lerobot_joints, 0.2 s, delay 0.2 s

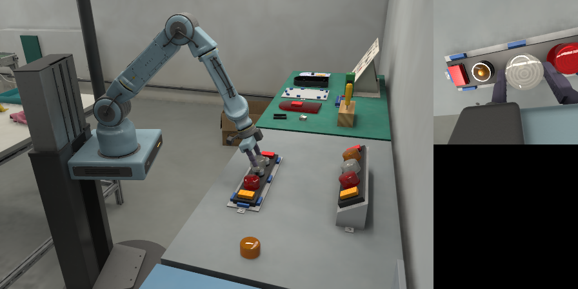R joints 3 41 -5 113 -20 2 28, 609 -69 87, 41 -10 -90, -25 -97 -1, 55. Torso joints 538. Base. Camera 595 -1314 719, -10 90 -42, 100 9 -4
{"j1.pos": 2.6, "j2.pos": 40.6, "j3.pos": -4.7, "j4.pos": 112.9, "j5.pos": -19.7, "j6.pos": 1.9, "j7.pos": 27.9, "grip.pos": 76, "t1.pos": 538.4, "forward.pos": 0.0, "left.pos": 0.0, "turn_left.pos": 0.0}

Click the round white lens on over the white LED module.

{"j1.pos": 1.5, "j2.pos": 43.5, "j3.pos": -6.1, "j4.pos": 112.9, "j5.pos": -18.4, "j6.pos": -1.5, "j7.pos": 28.9, "grip.pos": 63, "t1.pos": 538.4, "forward.pos": 0.0, "left.pos": -0.1, "turn_left.pos": 0.0}
